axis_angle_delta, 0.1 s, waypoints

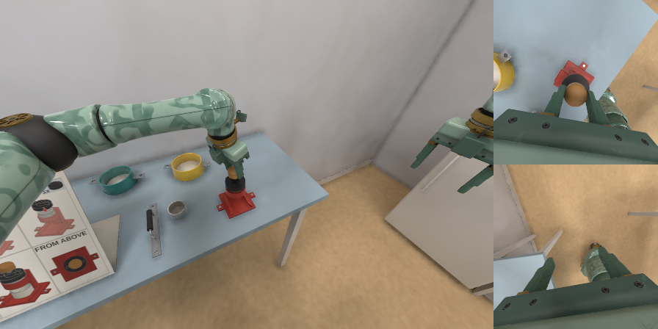R 488 -435 222, 0 1 -100, -83 -56 -1, 82. L 541 66 157, 16 -13 -98, -64 -77 0, 39. Base. Head 4 41. Camera 171 5 509, 75 5 -66, 6 -100 0

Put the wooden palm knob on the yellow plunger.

right position: 0.0 0.0 0.0
left position: 0.0 0.0 0.0; rotation: 0.02 0.72 0.69 0.5; gripper: 5.4
base: 0.0 -0.1 0.0
head: -0.5 -0.1
